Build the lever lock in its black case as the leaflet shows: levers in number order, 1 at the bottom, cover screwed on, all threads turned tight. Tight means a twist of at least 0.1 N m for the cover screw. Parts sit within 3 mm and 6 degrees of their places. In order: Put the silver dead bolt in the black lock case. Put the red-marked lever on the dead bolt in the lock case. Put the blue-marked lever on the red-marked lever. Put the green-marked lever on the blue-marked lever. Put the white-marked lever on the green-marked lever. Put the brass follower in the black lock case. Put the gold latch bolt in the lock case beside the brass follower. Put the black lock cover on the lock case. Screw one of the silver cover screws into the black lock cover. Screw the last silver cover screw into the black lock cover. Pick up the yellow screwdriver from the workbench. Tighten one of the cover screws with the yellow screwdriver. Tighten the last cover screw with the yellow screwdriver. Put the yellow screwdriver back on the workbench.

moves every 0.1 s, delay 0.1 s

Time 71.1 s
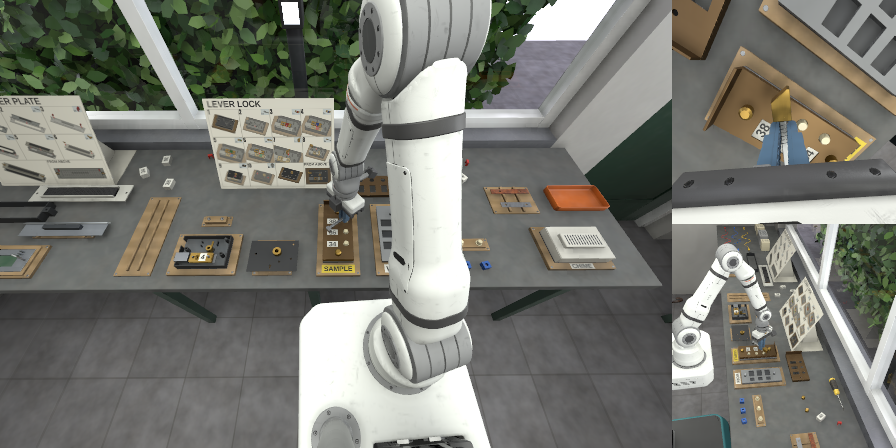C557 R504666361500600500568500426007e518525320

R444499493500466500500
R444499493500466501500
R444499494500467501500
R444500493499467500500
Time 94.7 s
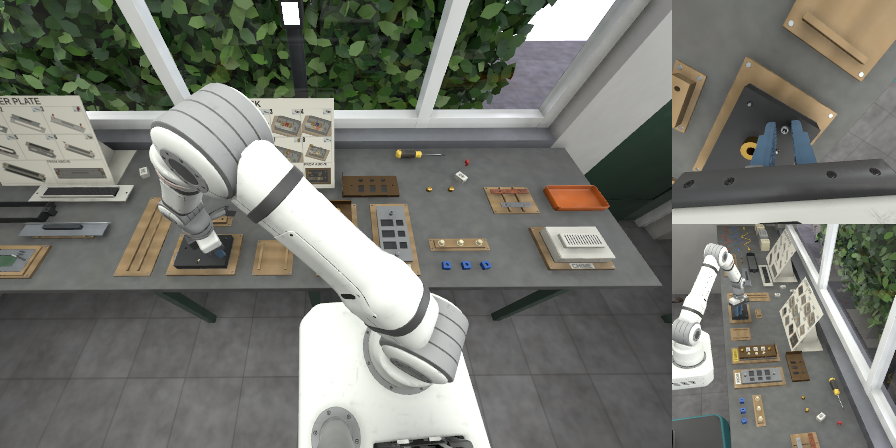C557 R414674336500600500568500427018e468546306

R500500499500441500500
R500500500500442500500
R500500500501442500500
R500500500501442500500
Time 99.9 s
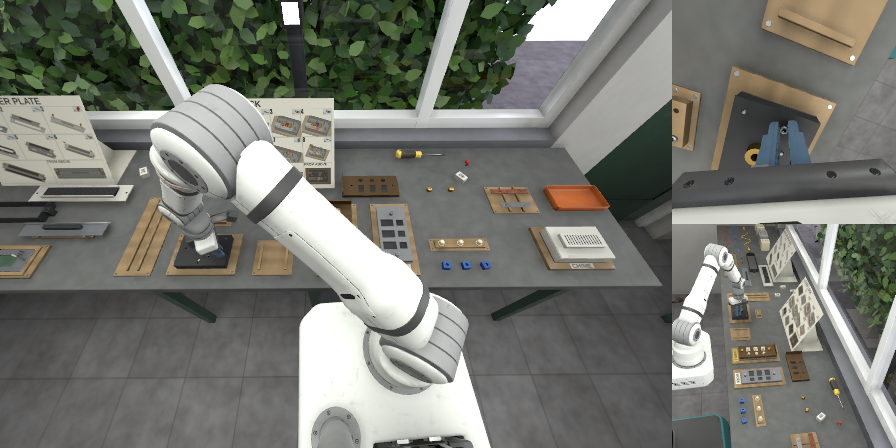C557 R414675336500600500533499406010e468546306

R500500500500554500500
R500500500500536500500
hold
hold
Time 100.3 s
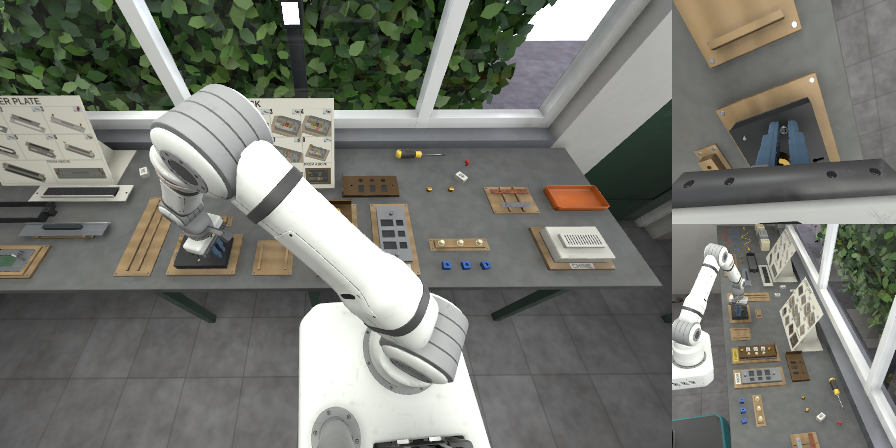C557 R414675336500600500472500404010e468546306

hold
R500500500500500500510
R500500500500500500508
hold
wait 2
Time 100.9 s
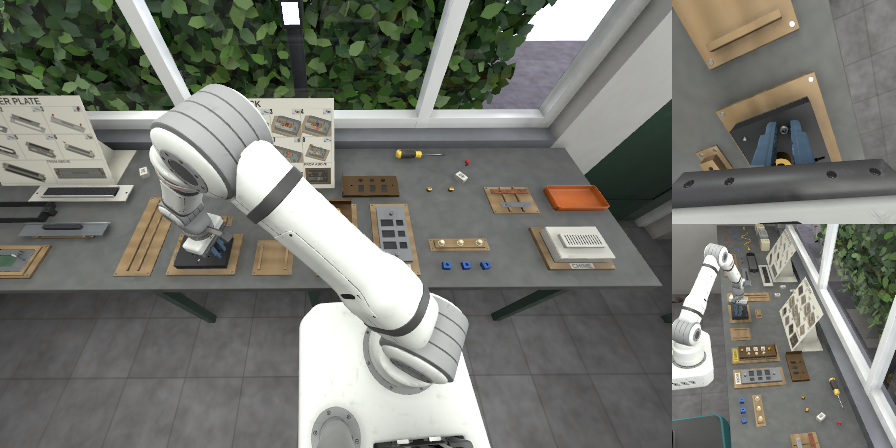C557 R414675336500600500471500404018e468546306

hold
R500500500500487500500
R500500500500465500500
R500500500500449500500
R501500500500443500500
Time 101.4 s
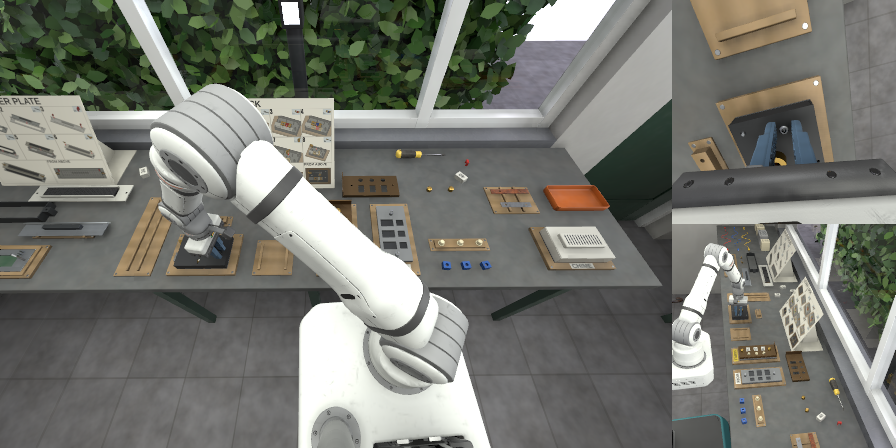C557 R414675336500600500503500400018e468546306

R501500500500442500500
R500500500501442500500
R500500500501441500500
R500500500500441500500
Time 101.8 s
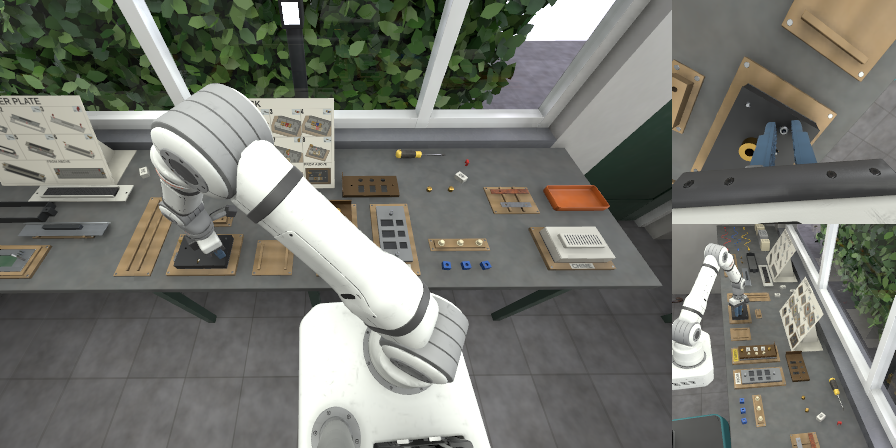C557 R414675336500600500568500427018e468546306

R500500500500442500500
R500500500500442500500
R500500500501441500500
R500500500501442500500
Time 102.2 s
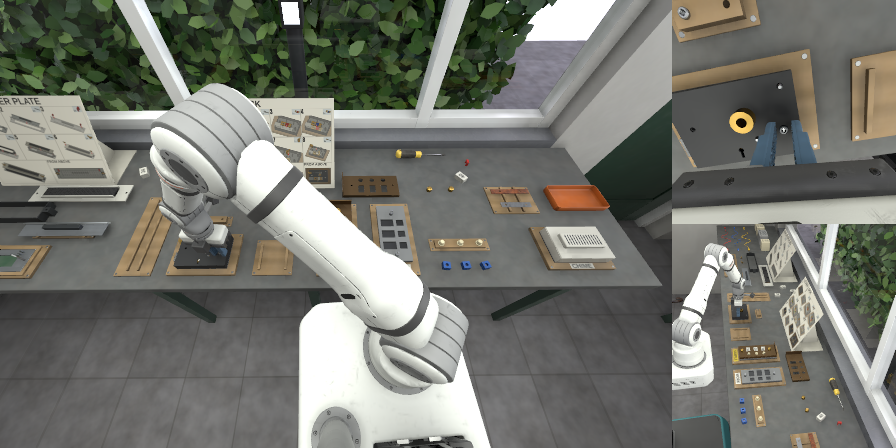C557 R414675336500600500600500502018e468546306

R500500500501442500500
R500500500500442500500
R500500500500441500500
R500500501501441500500
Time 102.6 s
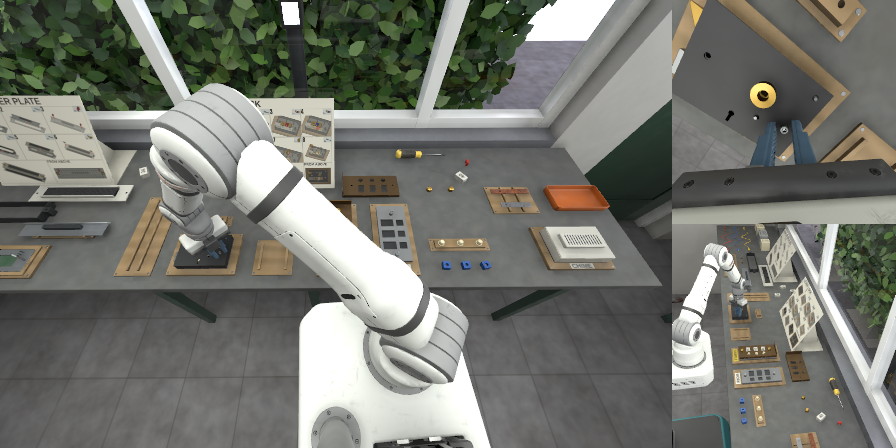C557 R414675336500600500558500582017e468546306

R500500500501442500500
R500500500501442500500
R500500500500442500500
R500500500500442499500
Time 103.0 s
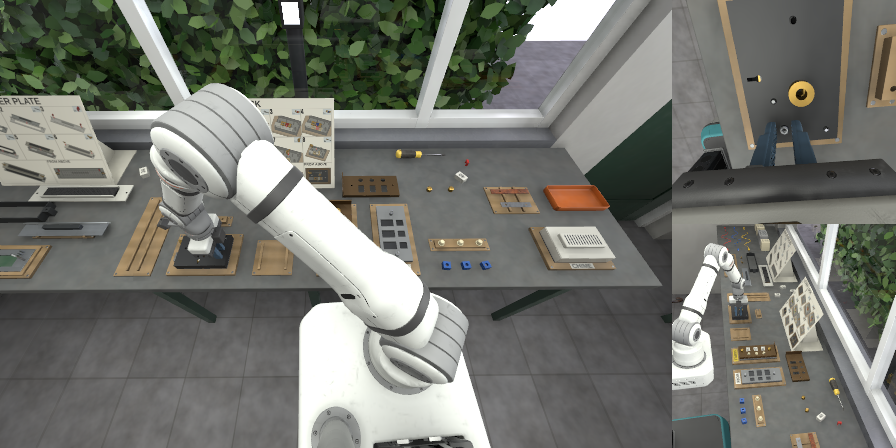C557 R414675336500600500488500599018e468546306

R500500500501442500500
R500500500501441500500
R501500500501441500500
R500500500500442500500
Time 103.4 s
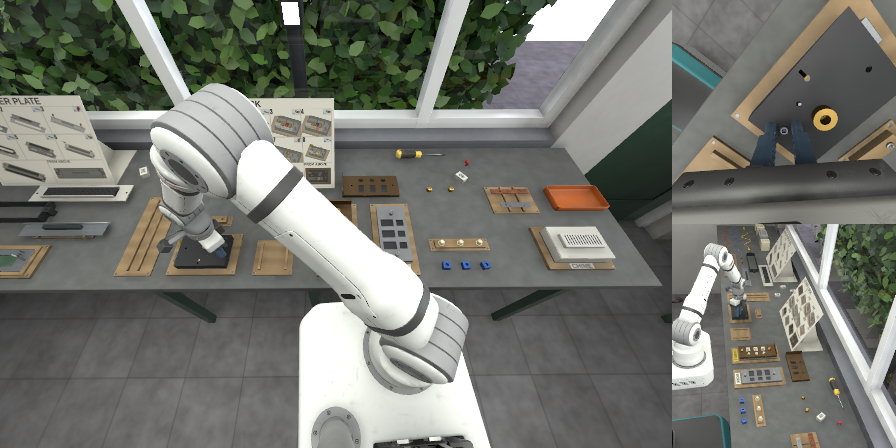C557 R414675336500600500418500558018e468546306

R500500500500442500500
R500500500501442500500
R500500500501441500500
R500500500500441500500
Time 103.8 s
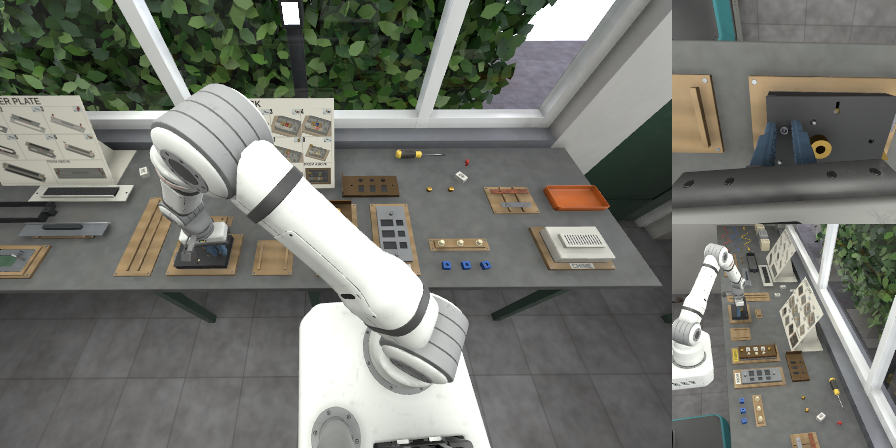C557 R414675336500600500402500479018e468546306

R500500500500454500482
R500500500500477500500
hold
hold
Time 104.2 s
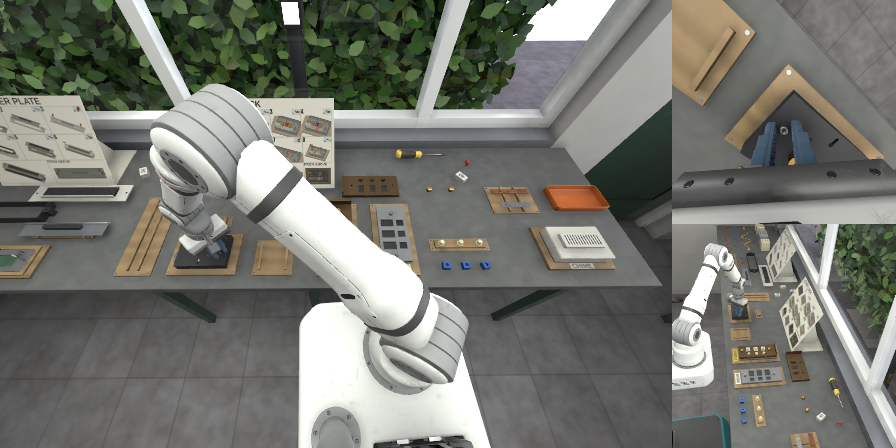C557 R414675336500600500433500425015e468546306

R500500500500500500500
hold
R500500500500512500500
R500500500500535500500
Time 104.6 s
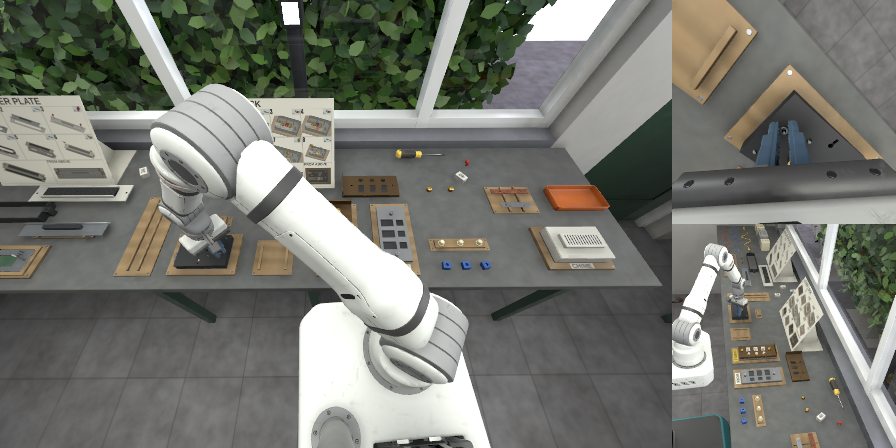C557 R414675336500600500434500425010e468546306

R500500500500552500500
R500500500500557500500
R500500500500558501500
R500500500500558501500
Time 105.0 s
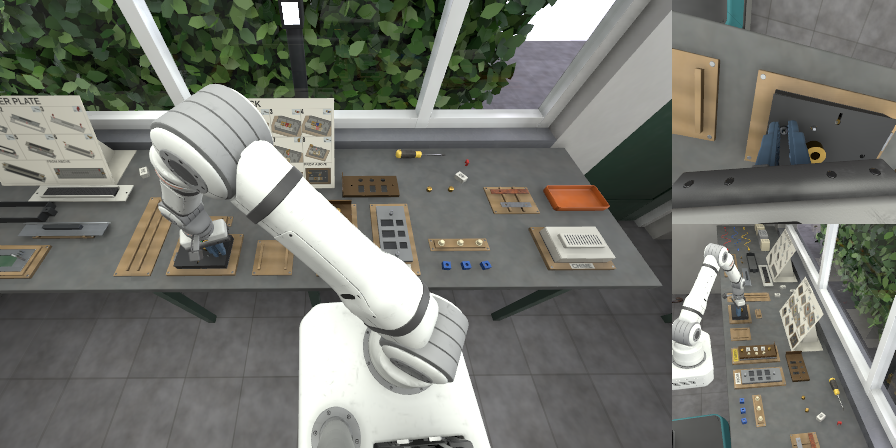C557 R414675336500600500402500478010e468546306

R500500500500559500500
R500500500499559500500
R500500500499558500500
R500500500500558500500
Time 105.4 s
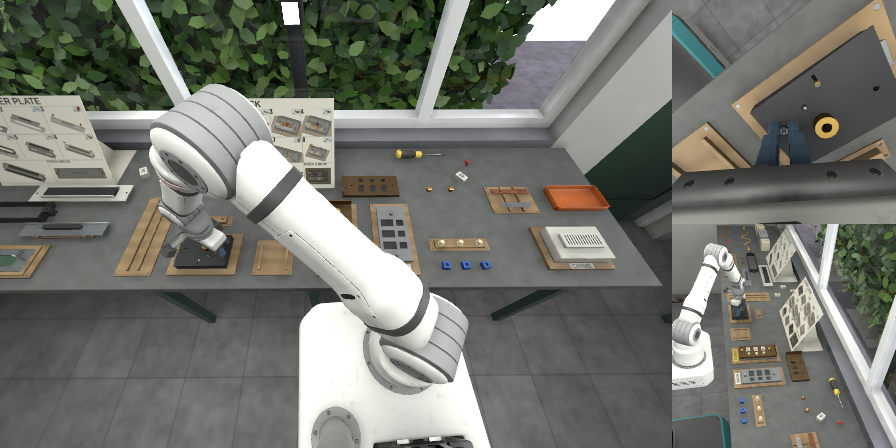C557 R414675336500600500425500566010e468546306

R500500500500558500500
R500500500500559500500
R500500500499559501500
R501500500499558501500
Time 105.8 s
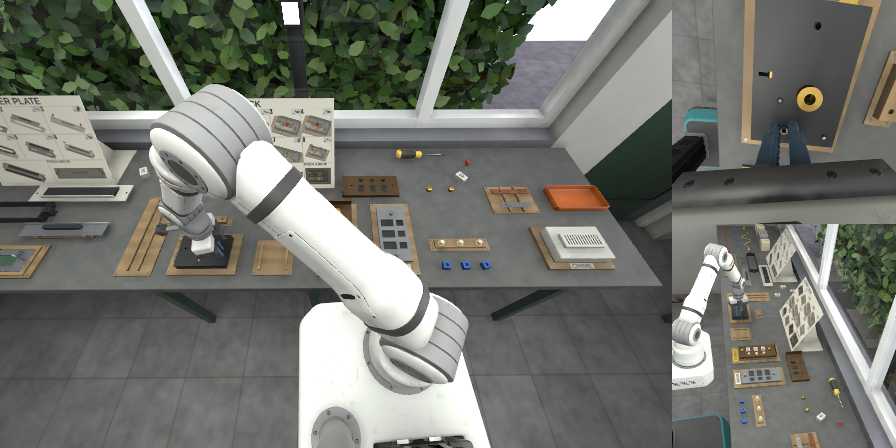C557 R414675336500600500488500599010e467546306

R501500500500558500500
R501500500500558500500
R500500500499559500500
R500500500499559500500
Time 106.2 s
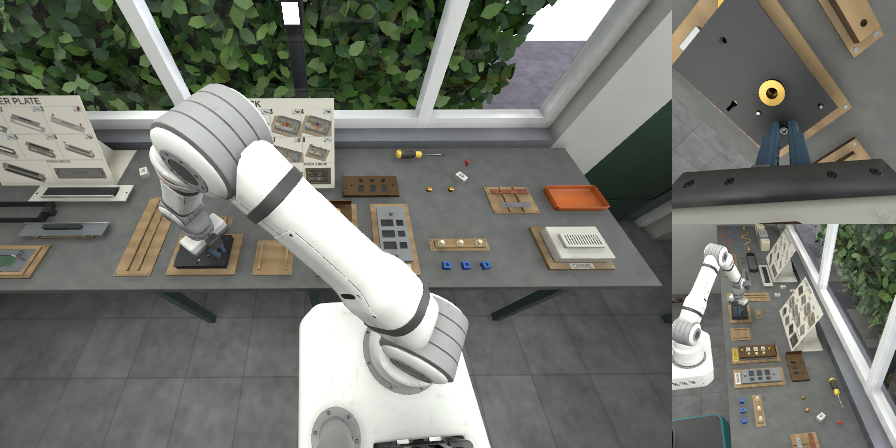C557 R414675336500600500573500569010e468546306

R500500500499558500500
R500500499500558500500
R500500499500558500500
R500500499500558501500
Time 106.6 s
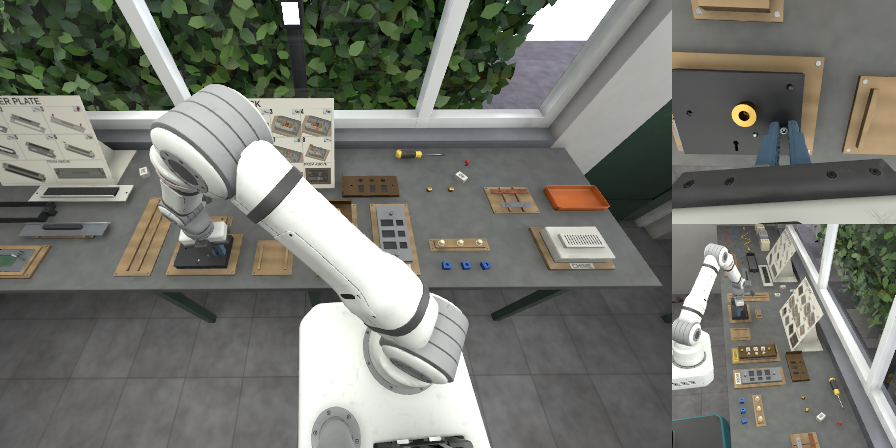C557 R414675336501600500600499492010e467546306

R500500499499559501500
R500500499499559501500
R500500500500558500500
R500500500500558500500
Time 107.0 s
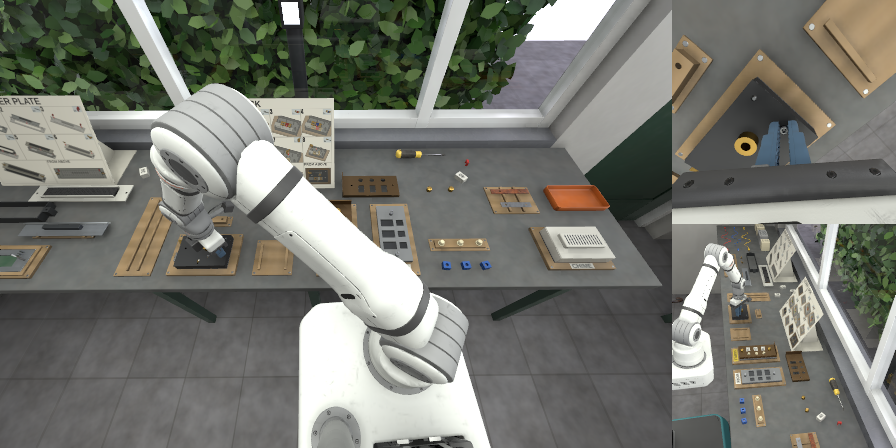C557 R414675336500600500561500421010e468546306

R500500500500559500500
R500500500500559501500
R500500500500546501500
R500500500500523500500
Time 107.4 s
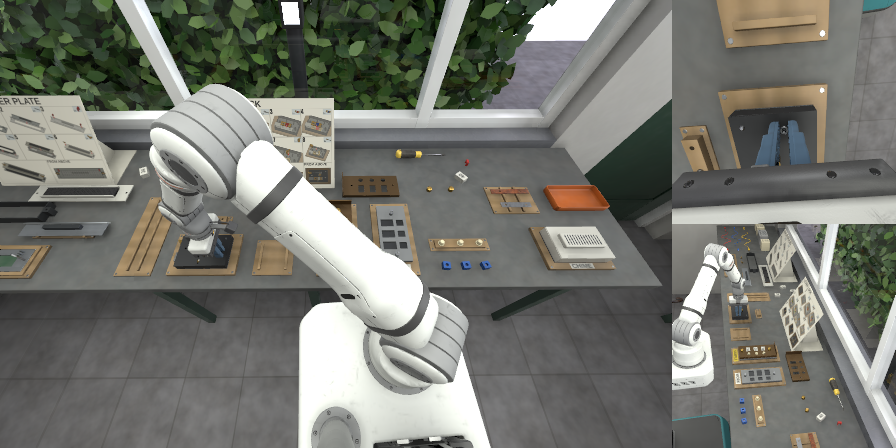C557 R414675336500600500492500400010e468546306

R500500500500507500500
hold
hold
R500500500500499500510
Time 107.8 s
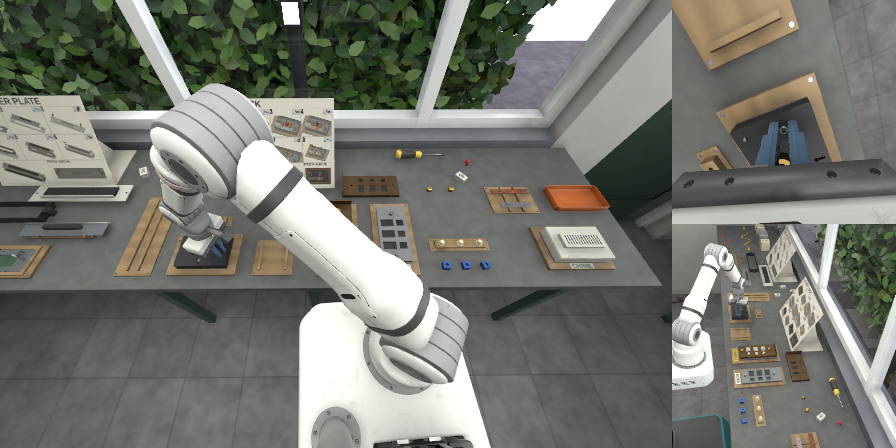C557 R414675336500600500471500404010e468546306

R500500500500499500508
hold
hold
R500500500500488500500
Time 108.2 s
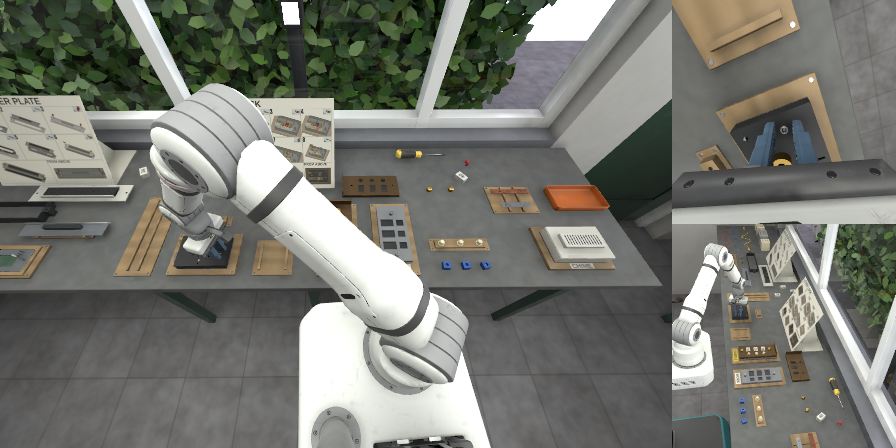C557 R414675336500600500472500404020e468546306

R500500500500466500500
R500500500500449500500
R500500500501442500500
R500500500501441500500
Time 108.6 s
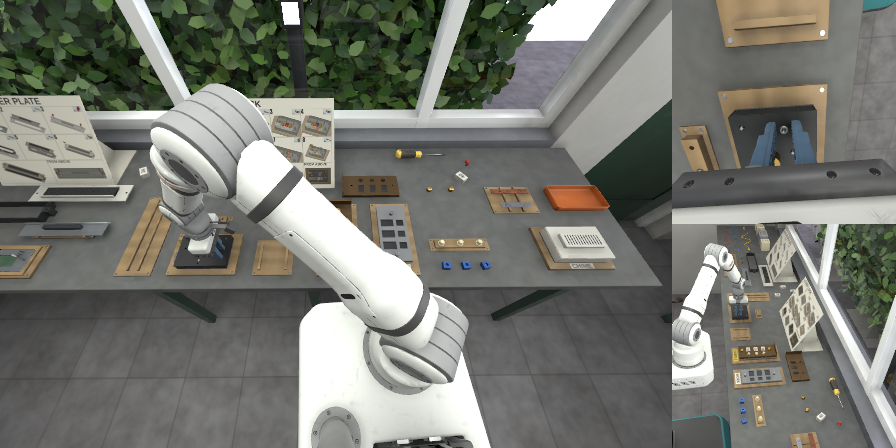C557 R414675336500600500513500401018e468546306

R500500500500442500500
R500500500500442500500
R500500500501442500500
R500500500501441500500
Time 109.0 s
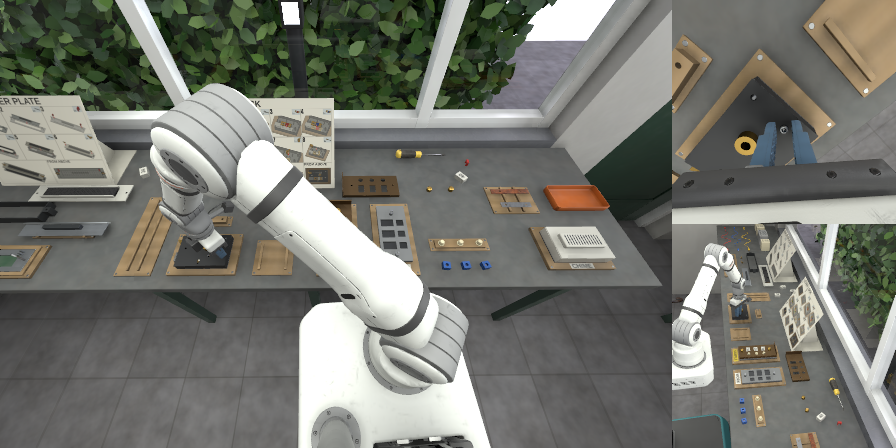C557 R414675336500600500582500443018e468546306

R500500500500441500500
R500500500500442500500
R500500500501442500500
R500500500501442500500
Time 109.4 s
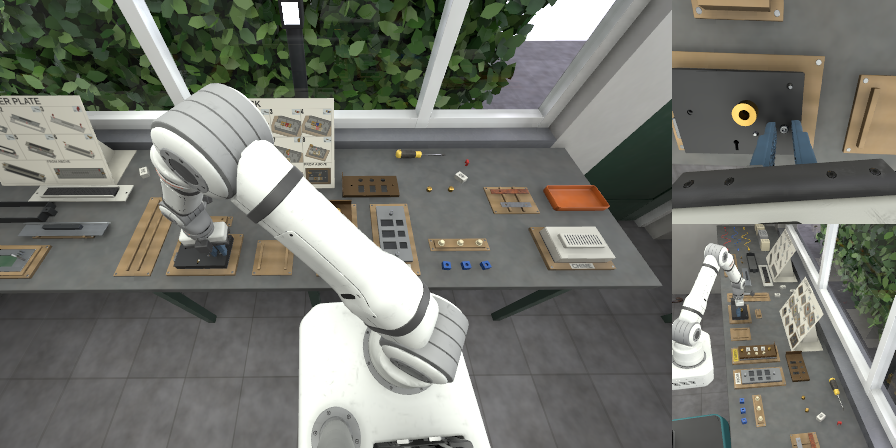C557 R414675336500600500597500523018e468546306

R500500500501442499500
R500500500501442500500
R500500500500441500500
R500500500500441500500
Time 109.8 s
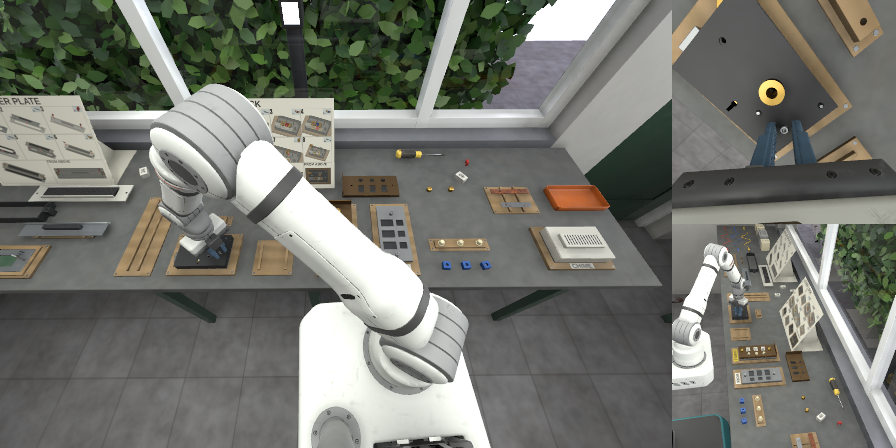C557 R414675336500600500539500592018e468546306

R500500500501442500500
R500500500501442500500
R500500500501442500500
R500500500500442500500
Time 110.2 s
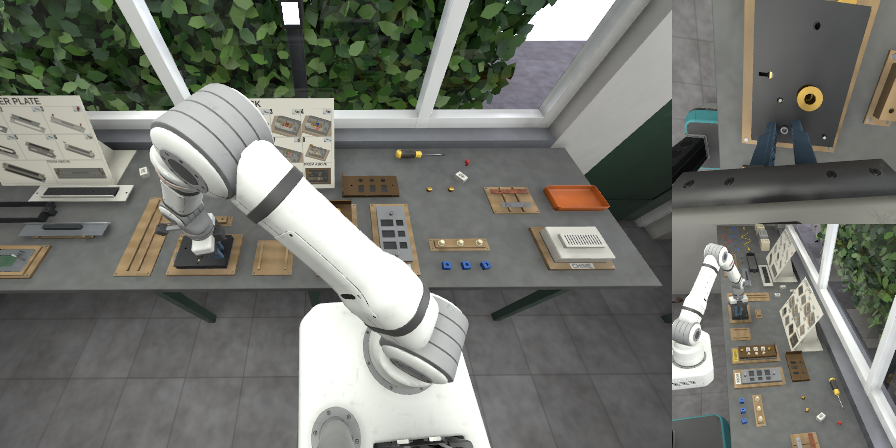C557 R414675336500600500458500591018e468546306

R500500500500441499500
R500500500501441500500
R500500500501442500500
R501500500501442500500
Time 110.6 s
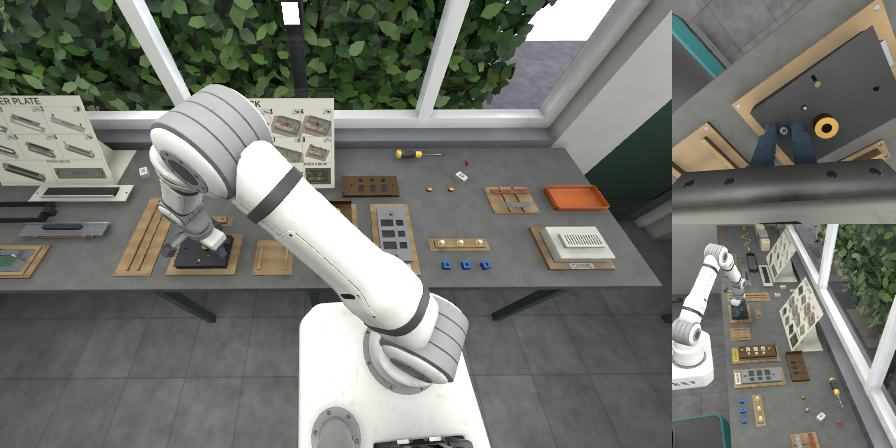C557 R414675336500600500404500530018e468546306

R500500500500442500500
R500500500500442500500
R500500500500442500500
R500500500501454500482
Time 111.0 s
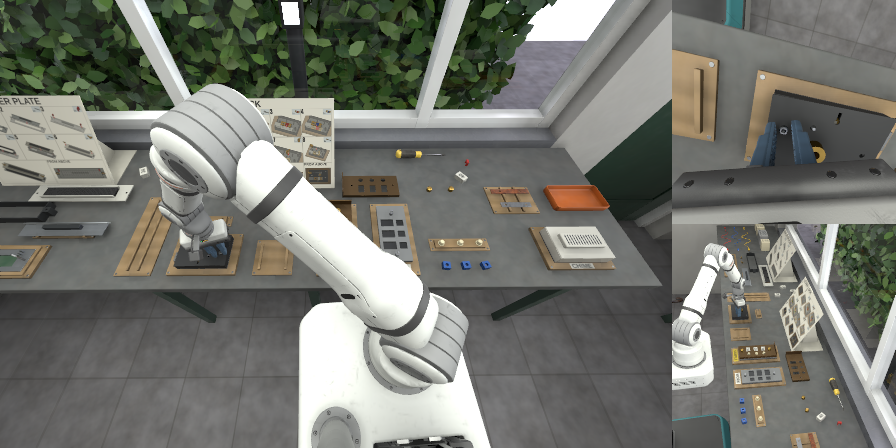C557 R414675336500600500409500459018e468546306

R500500500500476500500
R500500500500493500500
hold
hold
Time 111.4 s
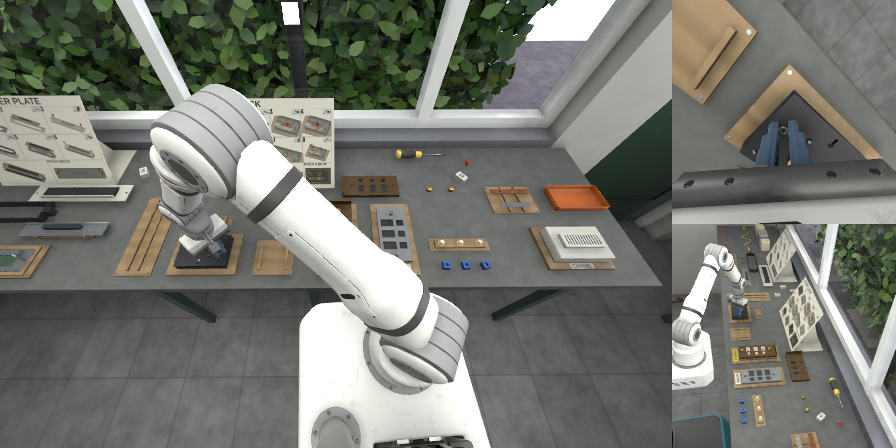C557 R414675336500600500434500425010e468546306

hold
R499500500500513500500
R499500500500535500500
R499500500500551501500
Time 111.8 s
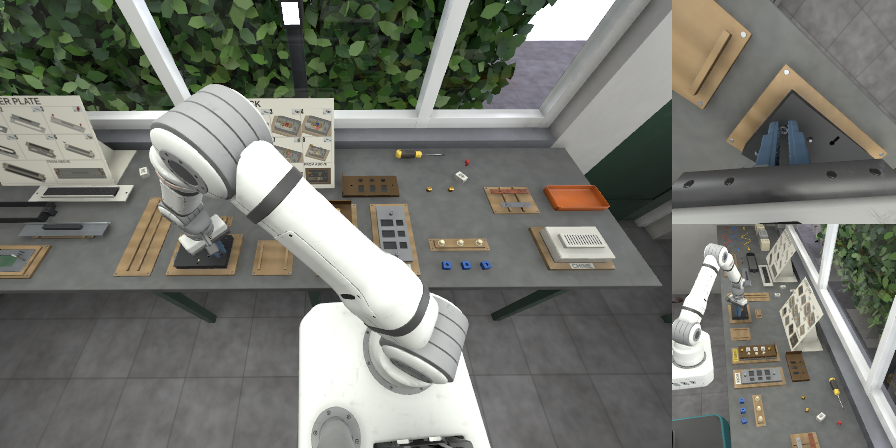C557 R414675336501600500419500441009e467546306

R500500500500557501500
R500500500500558501500
R500500500499559500500
R500500500499559500500
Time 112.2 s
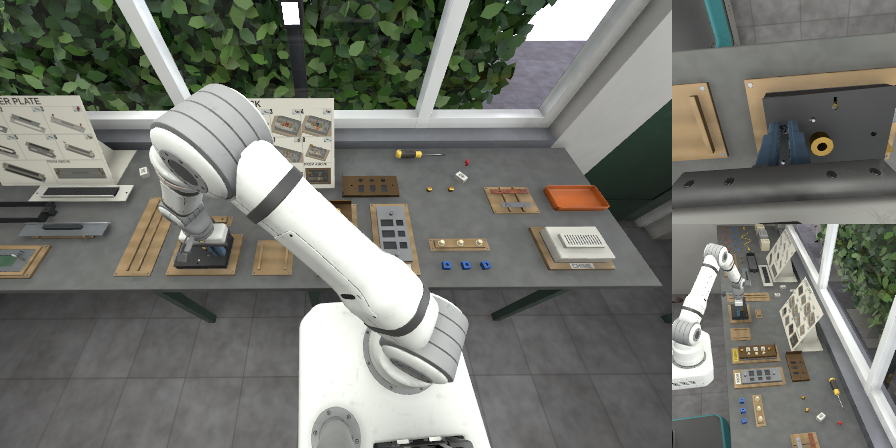C557 R414675336500600500400500509010e468546306

R500500500500558500500
R500500500500558500500
R500500500500558500500
R500500500499559500500
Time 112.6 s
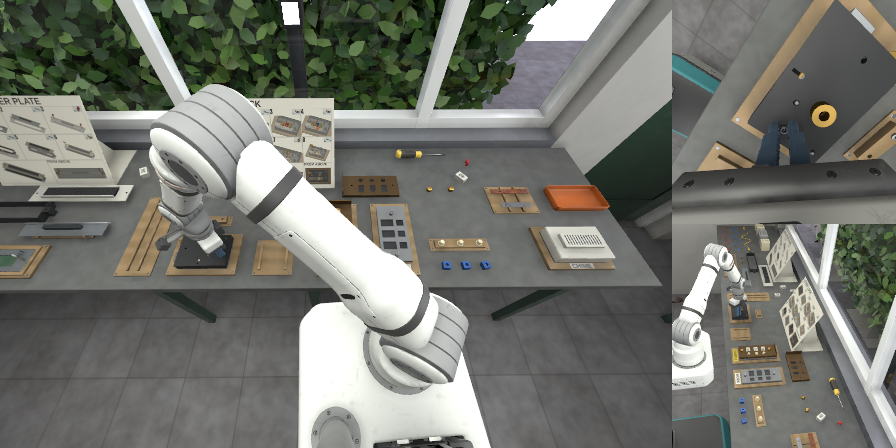C557 R414675336500600500440500580009e468546306

R500500500499559501500
R500500500500558501500
R500500500500558500500
R500500499499558500500
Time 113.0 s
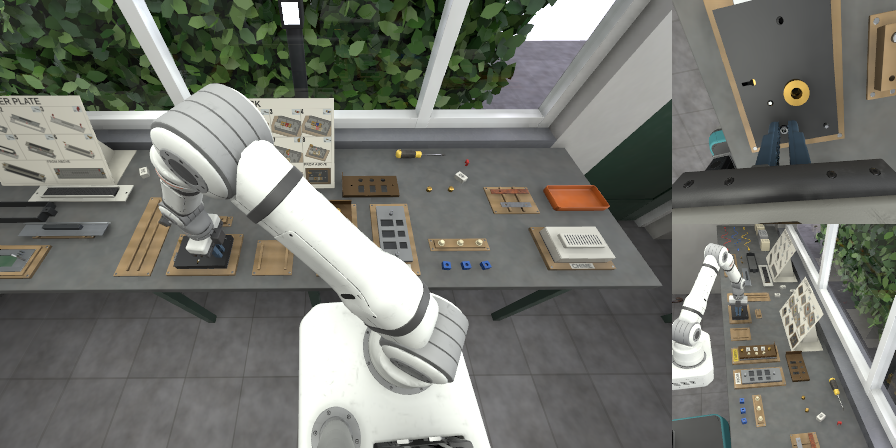C557 R414675336500600500529500596010e468546306

R500500499499559500500
R500500499499559500500
R500500499499558500500
R500500499499558500500
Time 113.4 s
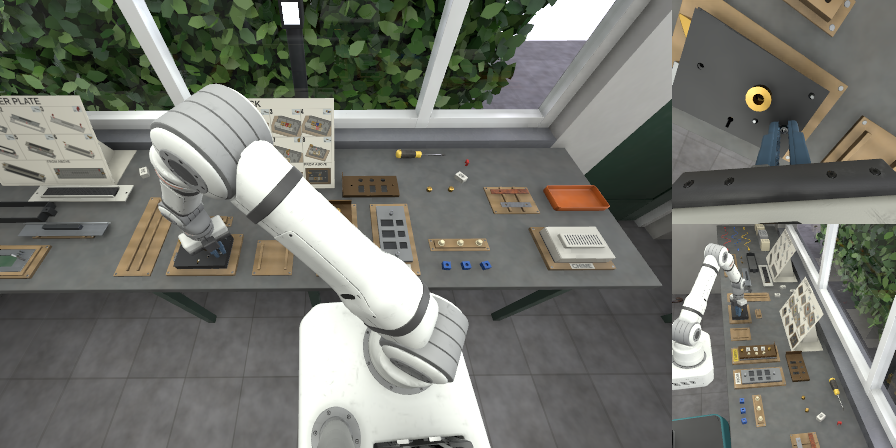C557 R414675336500600500590500543010e468546306

R500500499500558500500
R500500499500559501500
R500500499500559501500
R500500499499558501500
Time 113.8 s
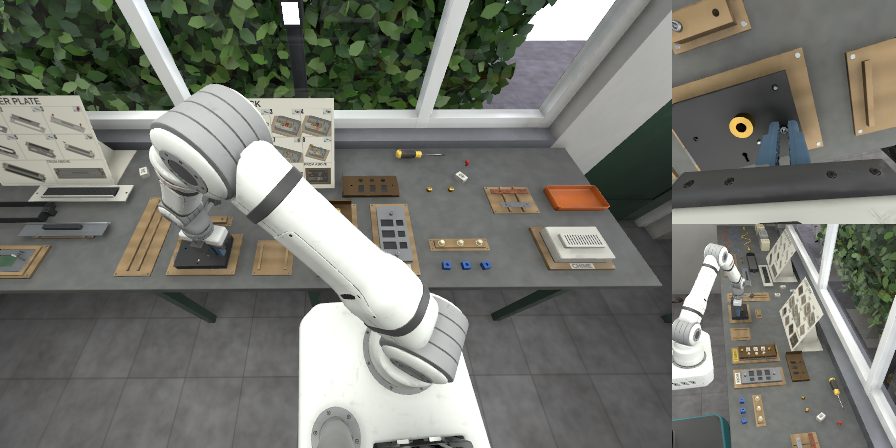C557 R414675336500600500592500461010e468546306

R500500499499558500500
R500500499499559500500
R500500499500559500500
R499500499500558500500
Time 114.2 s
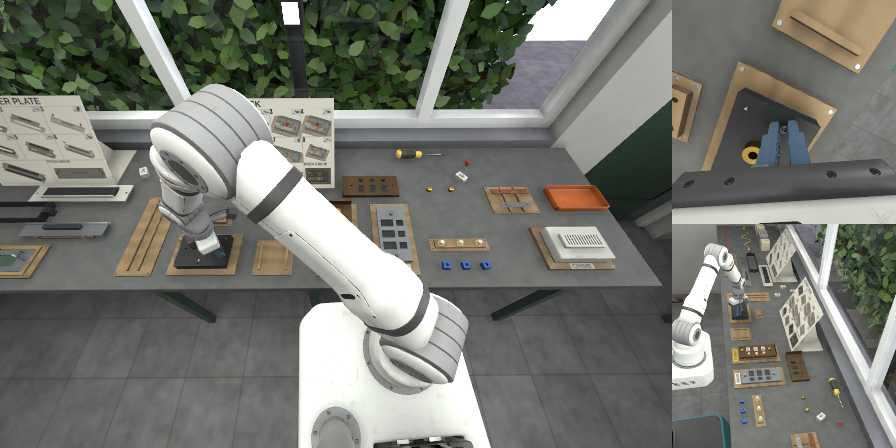C557 R414675336500600500543500410010e468546306

R499500499500558501500
R499500499500546501500
R499500500500524501500
hold
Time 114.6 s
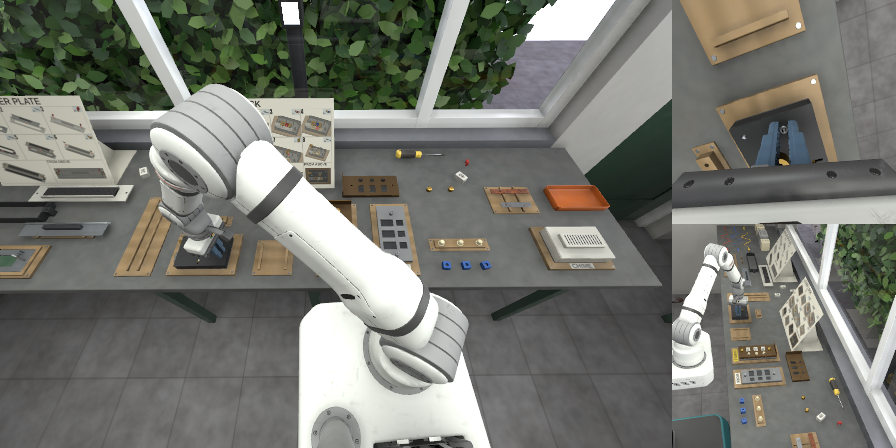C557 R414675336500600500473500404010e467546306

hold
R499500500500500500510
R499500500500500500508
hold
